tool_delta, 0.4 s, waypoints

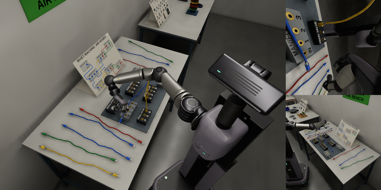R -100 982 705, -20 84 -50, 93 0 -37, 16, tips 14 19 90, 14 59 92, 5 37 63, -8 34 56. Base. Camera 1118, 3 76 65, 100 -4 0

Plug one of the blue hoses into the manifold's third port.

R548501589500498499501i500500499m500500500r500500500 B500500500
